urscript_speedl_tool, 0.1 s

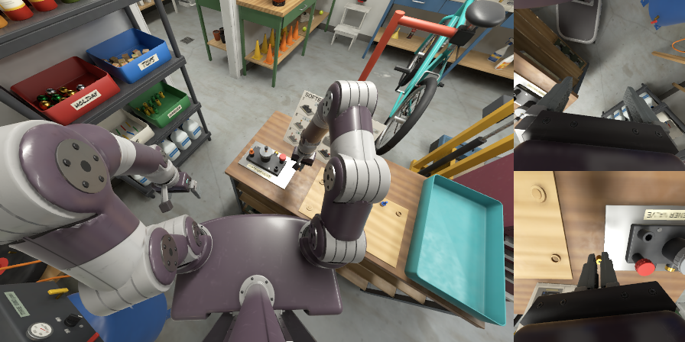R 203 731 420, 1 100 -1, -93 1 36, 11. L -256 575 221, 0 100 0, -100 0 -3, 94. Base. Camera 856, 0 88 48, 100 0 0

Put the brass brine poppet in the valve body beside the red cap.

speedl(in_tool([0.027, 0.231, -0.010, 0.04, 0.01, 0.51]), a=5) # right
rq_move(232) # right
speedl(in_tool([0.000, 0.000, 0.000, 0.00, 0.00, 0.00]), a=5) # left
rq_move(0) # left
set_base([0.000, 0.000, 0.00])
